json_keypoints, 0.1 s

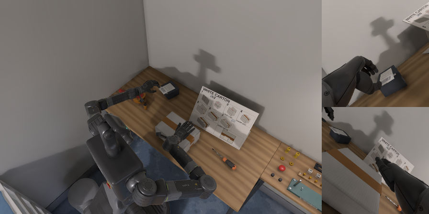R 451 23 944, 33 11 -94, 89 28 35, 30, tips 55 104 74, 27 143 97, 4 153 102, -18 145 97, -40 123 85. L 576 481 932, 70 -5 -71, -71 5 -70, 28, tips 15 -25 124, 21 -68 125, 4 -69 125, -12 -69 121, -27 -71 109. Base. Camera -109 -567 2273, 35 51 -78, 80 -60 -3
{"right": {"points": [411.5, 10.4, 1056.4, 428.8, 16.0, 935.2, 473.2, 30.1, 952.4], "thumb": [55.2, 103.7, 74.1], "index": [26.9, 143.4, 96.9], "middle": [4.1, 153.3, 102.1], "ring": [-17.7, 144.7, 97.2], "little": [-40.0, 123.1, 85.3]}, "left": {"points": [491.7, 486.3, 1017.1, 559.1, 481.7, 915.0, 593.1, 479.5, 948.9], "thumb": [15.0, -25.4, 124.0], "index": [20.8, -68.3, 125.1], "middle": [4.3, -68.7, 125.1], "ring": [-12.4, -69.0, 121.3], "little": [-27.2, -70.9, 109.0]}, "base": [0.0, 0.0, 0.000]}

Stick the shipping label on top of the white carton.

{"right": {"points": [412.0, 10.6, 1056.2, 429.2, 16.2, 935.1, 473.6, 30.2, 952.1], "thumb": [54.7, 104.0, 74.3], "index": [26.9, 143.5, 96.7], "middle": [4.3, 152.6, 102.6], "little": [-39.9, 122.6, 85.4]}, "left": {"points": [505.3, 486.1, 980.4, 575.0, 481.4, 880.6, 604.6, 479.5, 910.1], "thumb": [15.0, -28.4, 124.0], "index": [20.8, -65.8, 125.1], "middle": [4.3, -65.7, 125.1], "ring": [-12.4, -66.0, 121.3], "little": [-27.2, -67.9, 109.0]}}
